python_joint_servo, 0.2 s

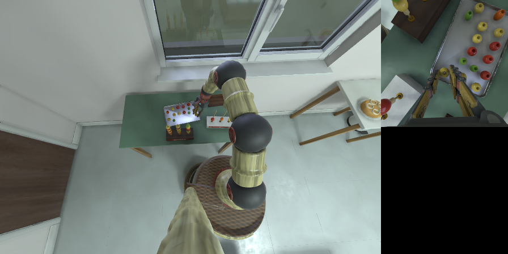R joints -18 47 37 71 25 34 37, 552 243 55, -20 18 -96, 65 76 1, 28. Torso joints 378. Base. Camera 37 206 1083, 35 6 -93, 18 -98 0
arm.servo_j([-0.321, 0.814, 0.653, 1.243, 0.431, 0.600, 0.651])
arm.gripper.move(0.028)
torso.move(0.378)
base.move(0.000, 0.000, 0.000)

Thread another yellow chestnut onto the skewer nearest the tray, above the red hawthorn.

arm.servo_j([-0.320, 0.744, 0.637, 1.286, 0.380, 0.653, 0.635])
arm.gripper.move(0.023)
